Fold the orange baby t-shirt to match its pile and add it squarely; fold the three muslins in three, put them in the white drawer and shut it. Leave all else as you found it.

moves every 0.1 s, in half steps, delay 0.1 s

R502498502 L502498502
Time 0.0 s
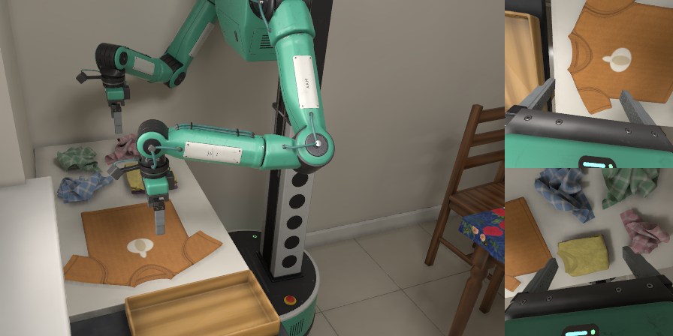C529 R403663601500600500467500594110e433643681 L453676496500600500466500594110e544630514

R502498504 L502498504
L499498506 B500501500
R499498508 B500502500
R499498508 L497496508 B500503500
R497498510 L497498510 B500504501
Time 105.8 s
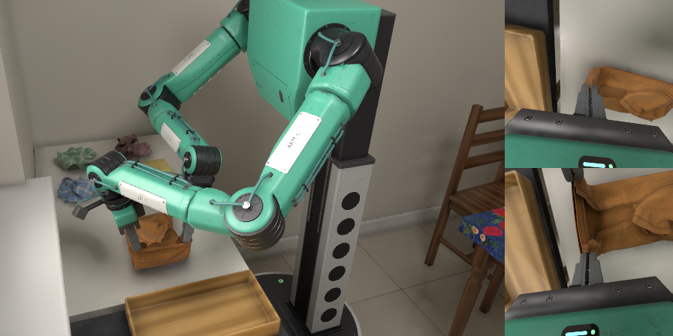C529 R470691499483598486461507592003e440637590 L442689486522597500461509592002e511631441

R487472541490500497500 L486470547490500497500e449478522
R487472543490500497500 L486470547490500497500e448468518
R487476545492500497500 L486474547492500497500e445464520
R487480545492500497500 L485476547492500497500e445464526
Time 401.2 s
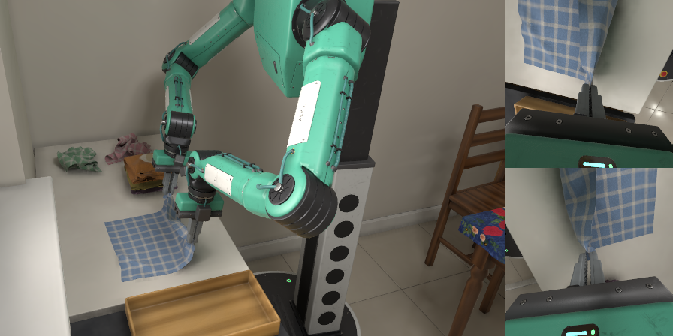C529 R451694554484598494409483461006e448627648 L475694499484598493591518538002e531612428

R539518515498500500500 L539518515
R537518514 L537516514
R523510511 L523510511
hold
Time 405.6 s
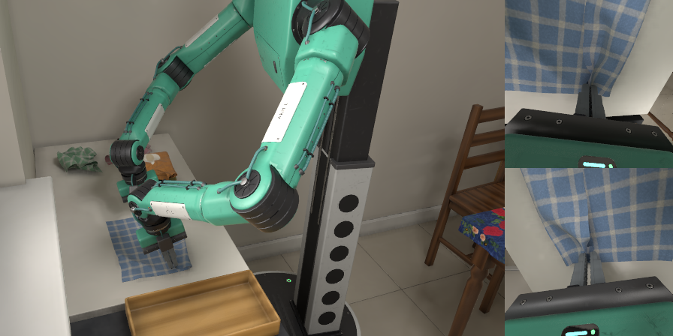C529 R437710549522597509410524463006e446627629 L462709494523597509589476538002e515616436

R501498510 L504500498
R501498508 L504498498
R499498510 L506498497
R499498508
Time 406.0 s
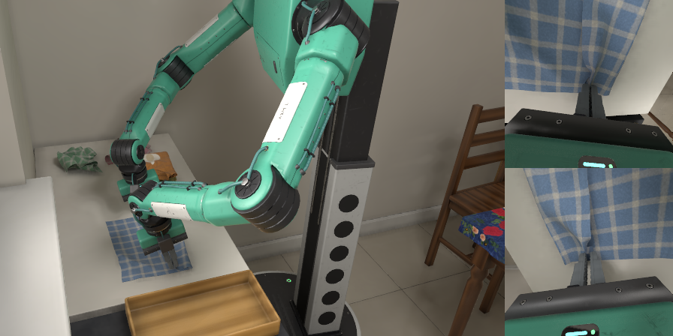C529 R437710550522597510411524462006e446627630 L463710493523597509589476538002e516616435

R501498506
R502498504 L502498500
hold
hold
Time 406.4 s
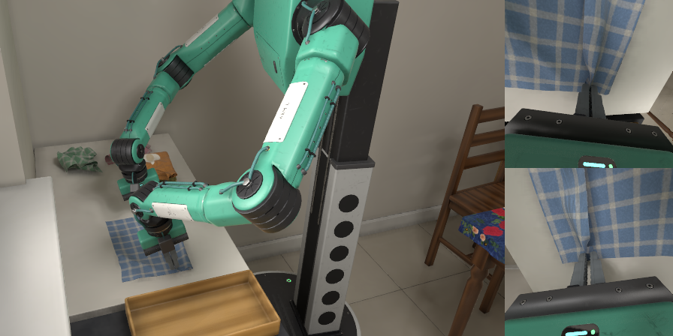C529 R437710551522597509411524462006e446627631 L463710493523597509589476538002e517616435

hold
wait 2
L504498504
hold
L502498502
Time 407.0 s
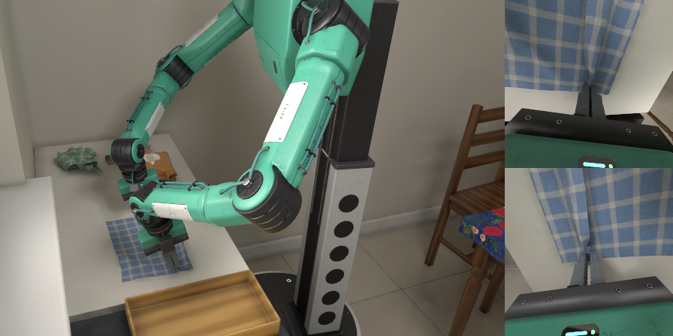C529 R437710551522597510411524462006e446627631 L463710493523597509589476538002e517616435

hold
hold
R500498500500500500520 L500498500502500500522
R498498500 L496498500
R498498500 L496498500
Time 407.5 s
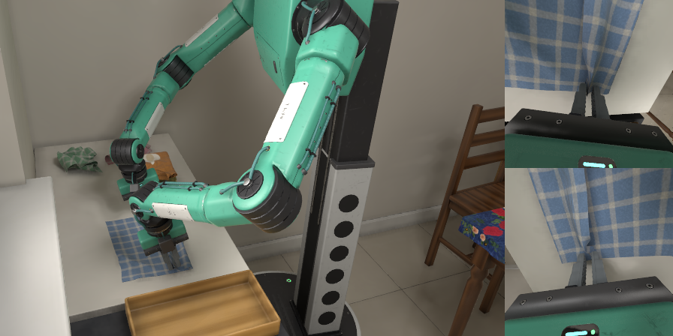C529 R436710551522597510411524462021e446627631 L463709492523597510589475538020e517616435

R498496500 L494494499500502502503
R494484499498500504500 L492482497497502506500
R488472497497500508504 L489470495497500508503
R486464496497500510500 L487464494497500508500
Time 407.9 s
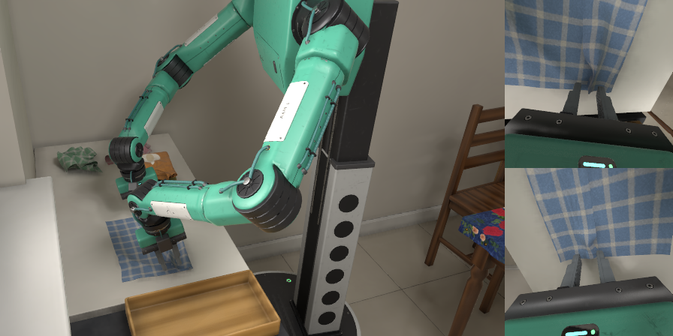C529 R435708551521597509410522462030e445626631 L461707492520598509590478537030e517615434

R484466496495500509500 L483468494497500510500
R467484490495500509500 L463484486495500511500
R446502482495500511500 L444502477494502513500
R434510476494500513500 L433510472494504513500
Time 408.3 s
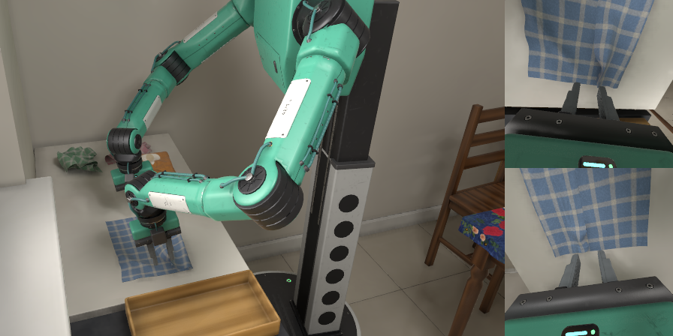C529 R429703549514599506409515461030e443624633 L455703489513599506592486538030e517613432

R432512476492500515500 L431512470494504515500
R434510478492500517500 L433510472492502515500e470498513
R440508479492500515500 L439510475492502515500
R463504488 L462504483
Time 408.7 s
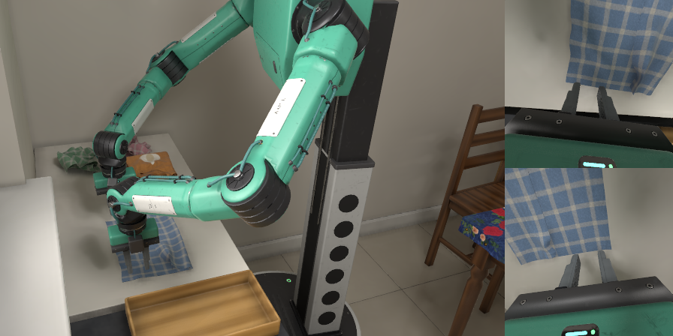C529 R415706543503600501408503461030e442622627 L441706483503600501593497536030e512613435

L486500496
R500498500500500502500 L500498502500500502500
R502498502
hold
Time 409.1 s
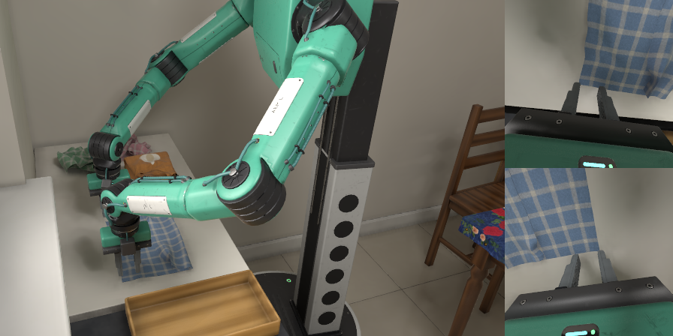C529 R412707542500600500408500461030e442622625 L437706481500600500594500535030e510613436

hold
hold
R500506502 L500506502
R500516500 L500516502
R500520498 L500520500
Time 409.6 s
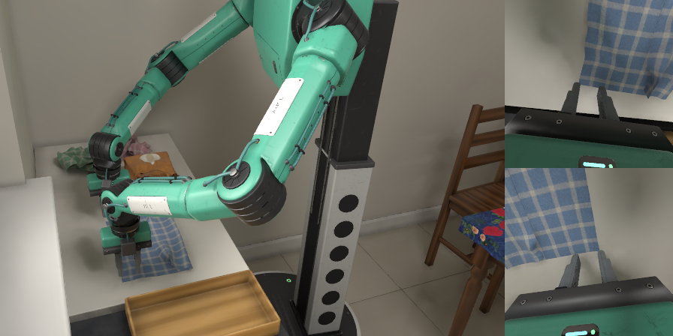C529 R411707542500600500408500461030e442622625 L437707481500600500594500535030e510613436

R498520500 L498518500
R500512500 L500510502
hold
L502498502
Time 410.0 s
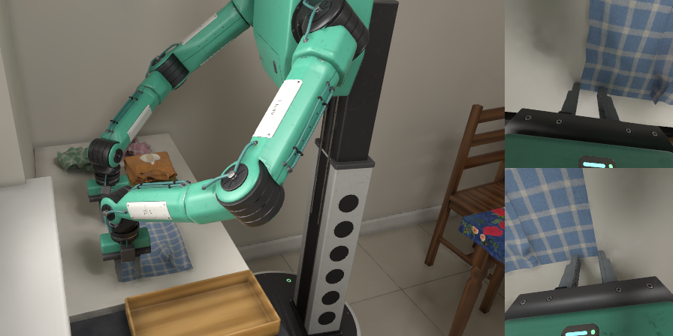C529 R411711542500600500408500461030e443623622 L437711481500600500594500535030e509615438

hold
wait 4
R502496502
hold
hold
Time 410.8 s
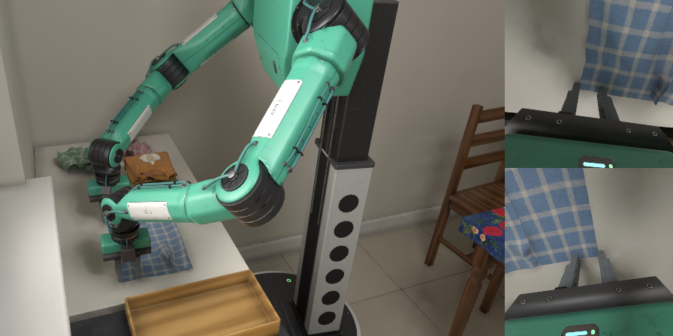C529 R411711542500600500408500461030e443623622 L437711481500600500594500535030e509615438

hold
R502500502
R502502502 L500502502
R502504502 L502504502
R502504502 L502504502
R502504502 L502504502
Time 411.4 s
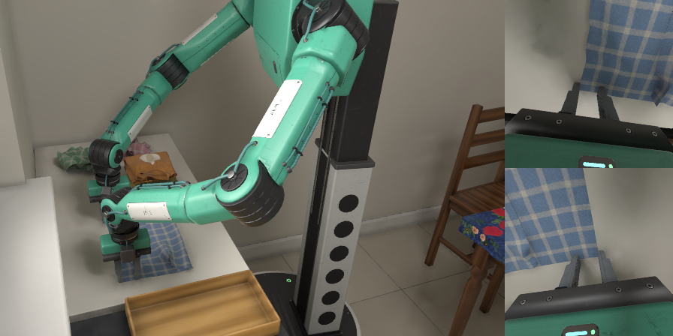C529 R411712542500600500408500461030e443624622 L437712481500600500594500535030e509615438

R502504502 L502504502
R502506502
R500506502
hold
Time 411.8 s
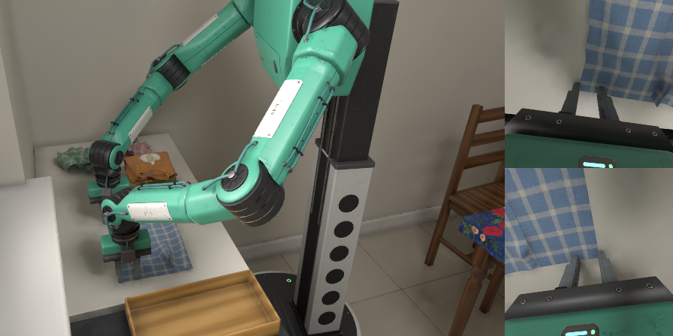C529 R411713542500600500408500461030e444624622 L437712481499600500594500535030e509615438

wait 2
R502504502
R502504502500500500495 L502504502500500498496
hold
R502502502500502500490
